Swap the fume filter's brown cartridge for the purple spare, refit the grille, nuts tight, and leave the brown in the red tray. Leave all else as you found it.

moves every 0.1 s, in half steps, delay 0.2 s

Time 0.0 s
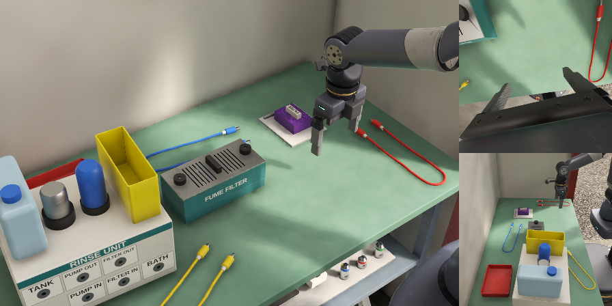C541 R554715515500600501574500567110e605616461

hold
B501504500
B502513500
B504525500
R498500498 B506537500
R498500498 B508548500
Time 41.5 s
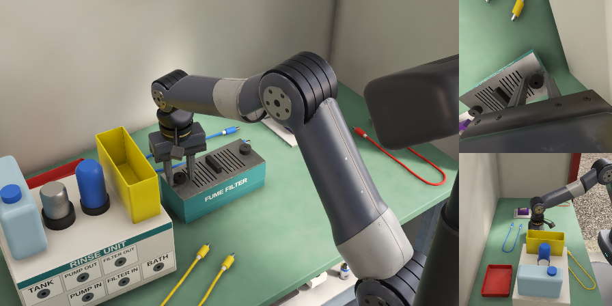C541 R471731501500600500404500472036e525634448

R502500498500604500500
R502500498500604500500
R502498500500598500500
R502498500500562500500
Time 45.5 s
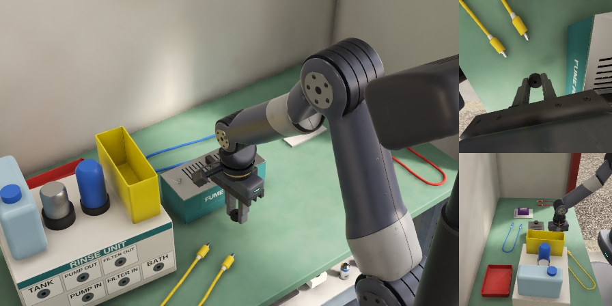C541 R502745485500600500433500574025e539624441

R500520500500528500500
R500518500500518500500
R502510498
R502502498
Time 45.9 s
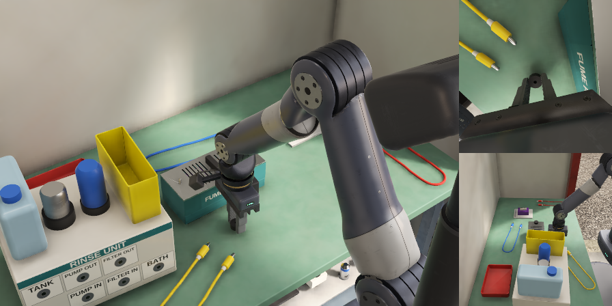C541 R502751485500600500454500589025e536627444

hold
R502500500500500500500
R502500500500500500517
hold
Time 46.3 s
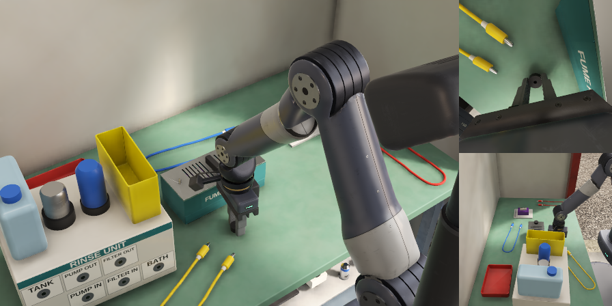C541 R502753485500600500457500590025e536627445

hold
hold
R500496498500502500500
R500482498500512500500
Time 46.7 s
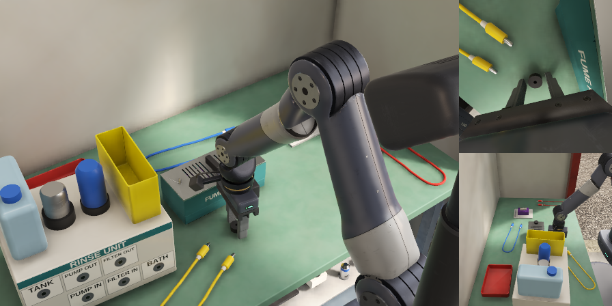C541 R502753485500600500457500590042e536627445

R500464500500524500500
R502458500500532500500
R502460500500536500500
R502454500500538500500
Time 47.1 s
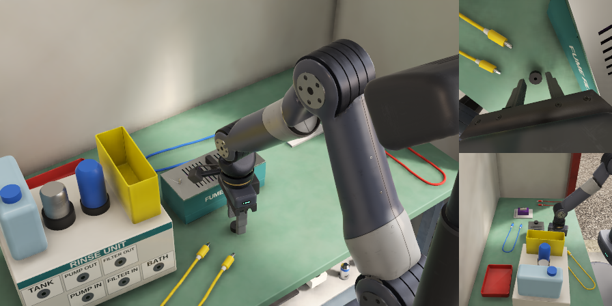C541 R502748485500600500469500595042e537626443

R500446500500538500500
R502442500500538500500
R502440502500538500500
R503440512500538500500
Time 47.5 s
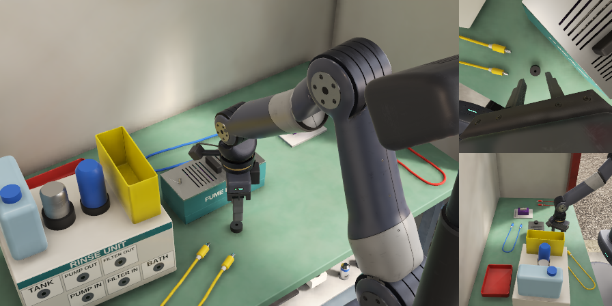C541 R502737485500600500497500600042e542622438

R505444524500538500500
R506456540500538500500
R507468550500538500500
R507482556500538500500
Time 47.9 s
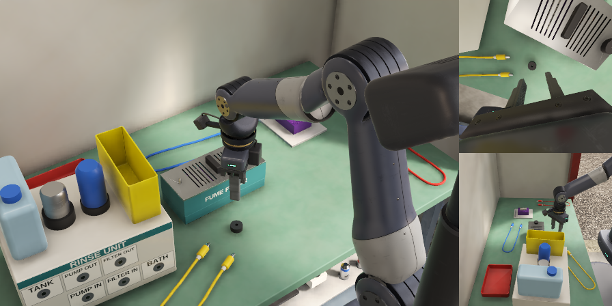C541 R502725489500600500526500597042e546619434

R507490560500538500500
R509494563500538500500
R509494561500538500500
R509494561500538500500
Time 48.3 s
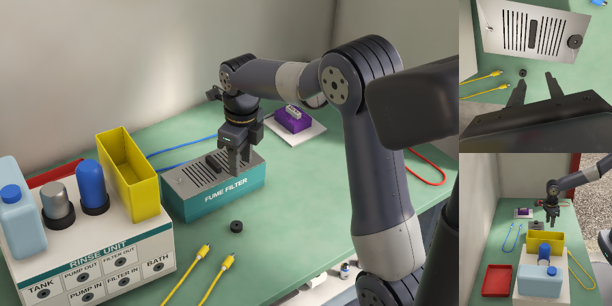C541 R504721502500600500553500585042e546621439

R509496561500538500500
R509496561502538500500
R509496559502538500500
R507498550500538500500
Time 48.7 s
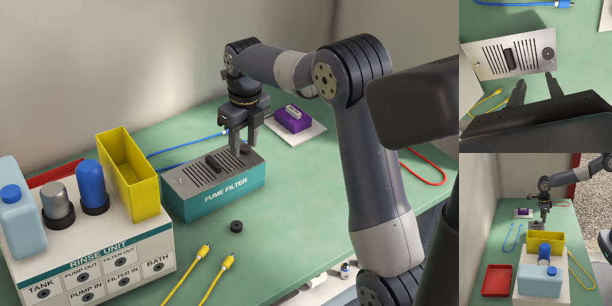C541 R505720515500600499575501566042e544626448

R506504540500536500500
R505512524502532500500
R503516510502524500500
R502514502500514500500
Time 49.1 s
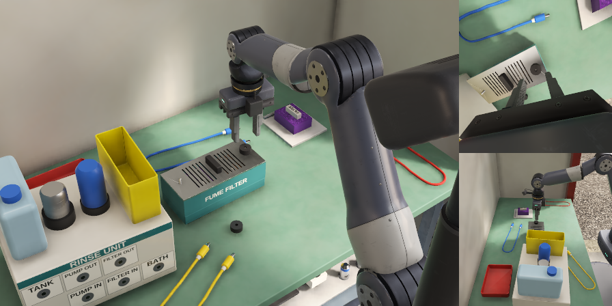C541 R507721526500600500590500543042e543630455

R500508500
R500502498
R502500498
hold
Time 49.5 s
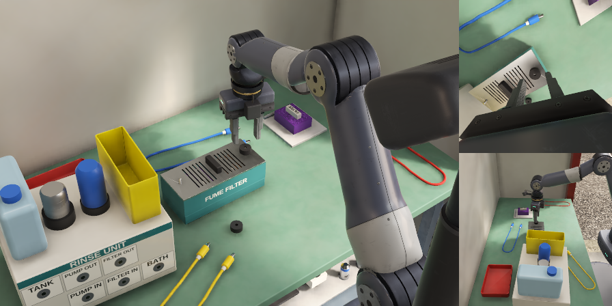C541 R507723526500600500594500534042e543632457

hold
hold
R500522500500498500500
R500542500
R500544500
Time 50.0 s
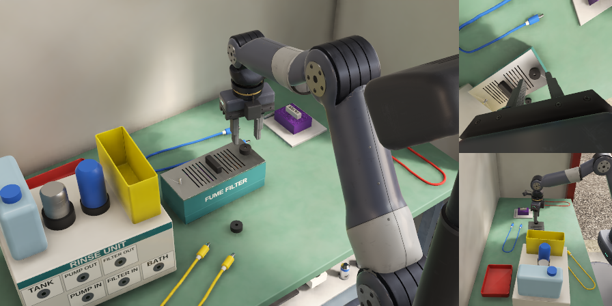C541 R507724526500600500594500535042e543632457

R500532500
R500518498
hold
R502498500
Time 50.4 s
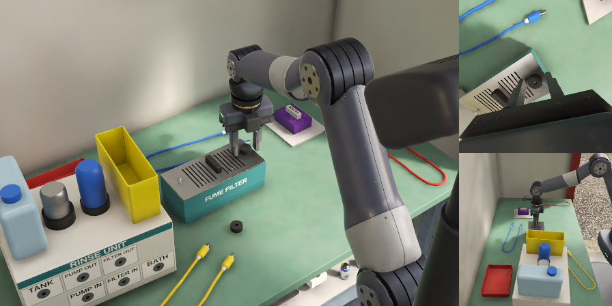C541 R506733527500600500594500535042e541634460

R502498500
R502498500500500500460
R500498498500500500460
R500498498500500500463
hold
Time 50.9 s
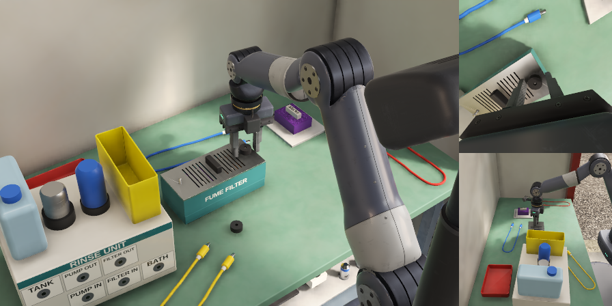C541 R506733527500600500594500535037e541635460

R502500500500494500500
R502500500500472500500
R502500500500446500500
R502498500500420500500
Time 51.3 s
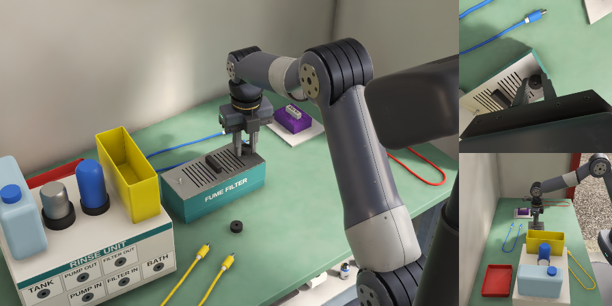C541 R506733527500600500593500537026e541635460

R502498500500402500500
R502498500500394500500
R502498500500394502500
R502498500500394502500
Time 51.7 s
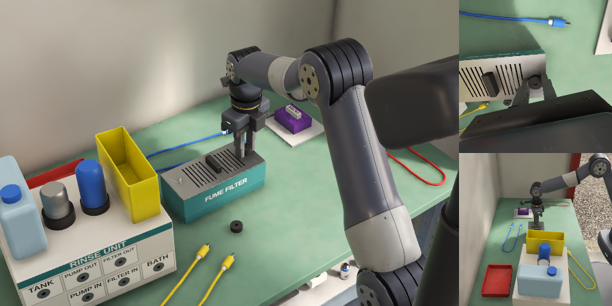C541 R506733527500600500560500580026e541635460

R502498500500394500500
R502498500500394500500
R502498500500394500500
R502498500500392500500
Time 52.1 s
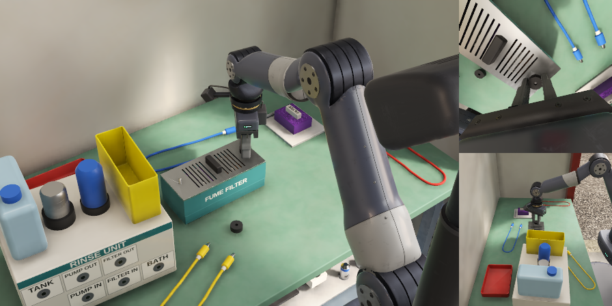C541 R506733526500600500484500599026e541635460

R502498500500394502500
R502498500500394502500
R502498500500392500500
R502498500500392502500
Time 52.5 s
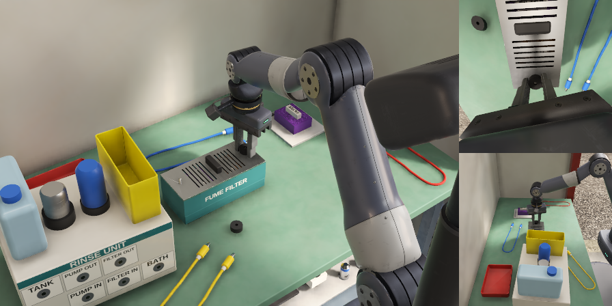C541 R506733526500600500418500557026e541635460

R502498500500402502500
R502498500500440502500
R502500500500478502500
hold
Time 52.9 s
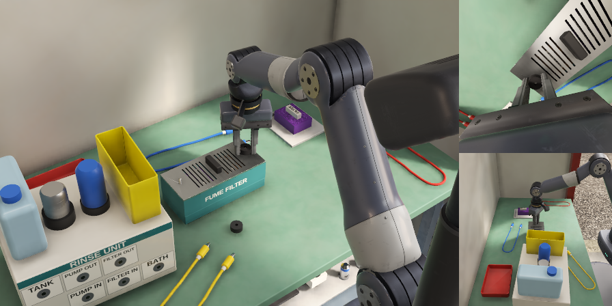C541 R506733526500600500402500483026e541635460

hold
R502500500500500500510
hold
hold
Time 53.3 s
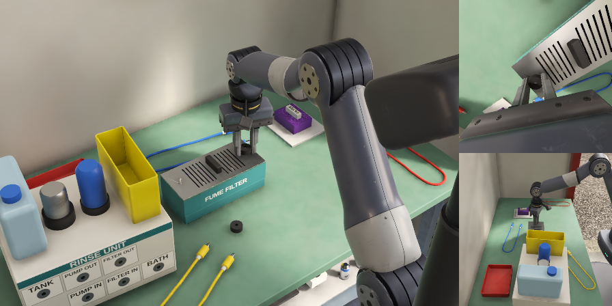C541 R506733526500600500404500473026e541635460

hold
R500498498500508502500
R500498498500546500500
R502498500500588500500
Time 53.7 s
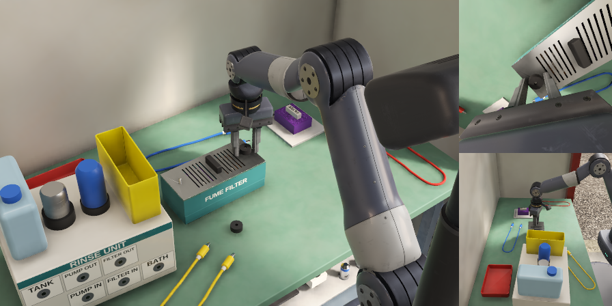C541 R506733527500600500404500473036e541635460

R502498500500606500500
R502498498500608500500
R500498498500608498500
R500498500500610498500
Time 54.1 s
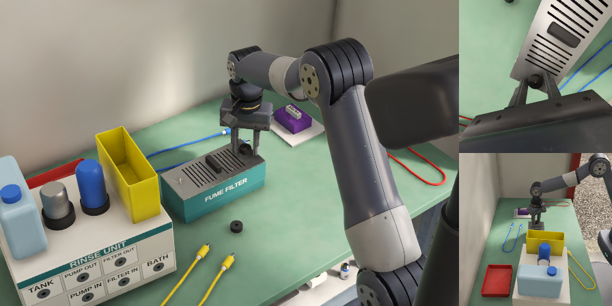C541 R506733527500600500404500527036e541635460

R502500500500608498500
R502500498500608500500
R502498498502610500500
R502498498502608500500
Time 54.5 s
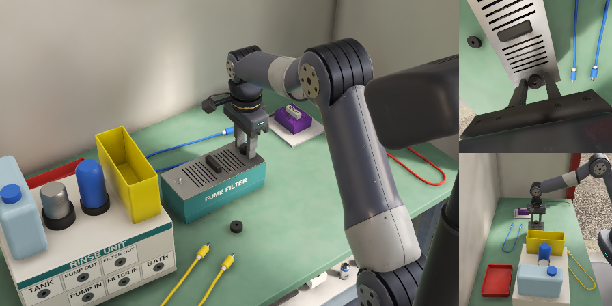C541 R506733527500600500453500588036e541635460

R500498500500608500500
R500498500500610500500
R502498500500610500500
R502498498500610500500
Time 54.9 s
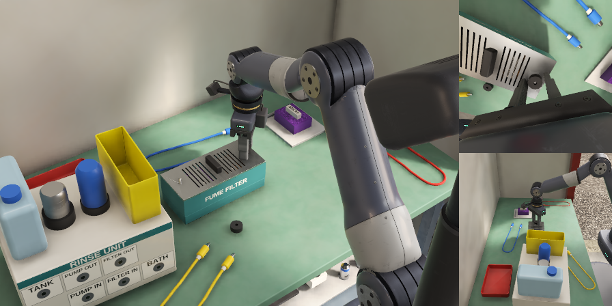C541 R506733527500600500533500594036e541634460

R500498498500608500500
R500500498500608500500
R502500500500610500500
R502498500500608500500
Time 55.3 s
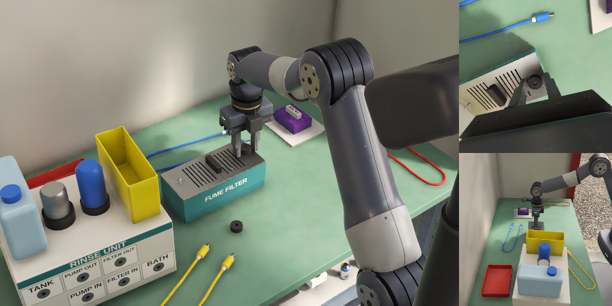C541 R506733527500600500592500540036e541634460

R500498498500608500500
R500498498500608500500
R502498498500610500500
R502498498500610500500
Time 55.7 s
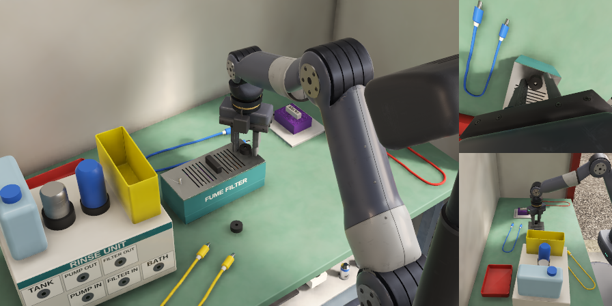C541 R506733527500600500592500460036e541635460

R502500498500610498500
R500500500500608498500
R500498500500608500500
R502498498500610500500
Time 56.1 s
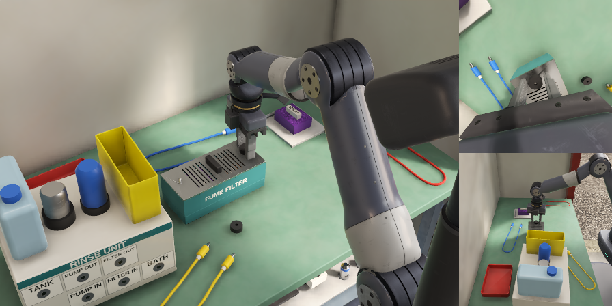C541 R507733527500600500533500405036e541635460

R502498498500608500500
R502500498500600500500
R502500498500564500500
R502498500500522500500
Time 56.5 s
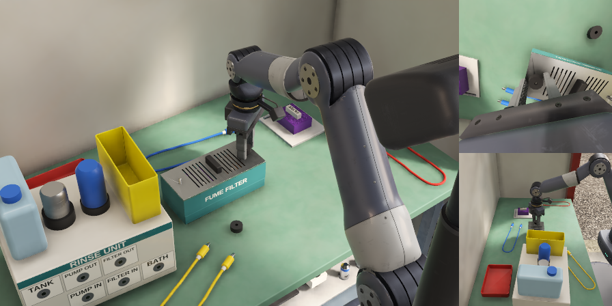C541 R506733527500600499453500412036e541635460

R500498500
hold
hold
hold
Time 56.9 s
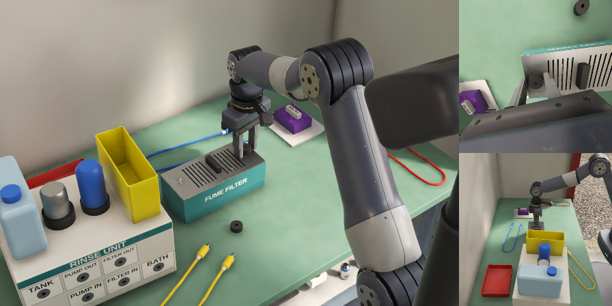C541 R506733527500600499430499428036e541635460

R502498498500500500464
hold
hold
hold
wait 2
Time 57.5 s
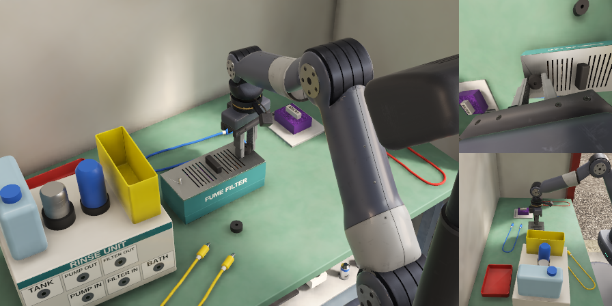C541 R506733526500600499430499428026e541635460

R502498500502476500500
R502498500502432500500
R502498500500402500500
R502498500500392500500
R502498500500390500500
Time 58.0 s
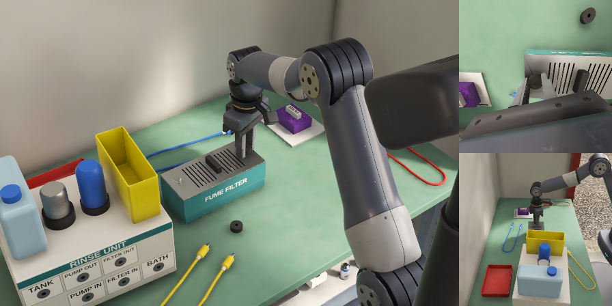C541 R506733526500600500449500414026e541635460

R502498500500390502500
R502498500500390502500
R502498500500392500500
R502498500500390500500
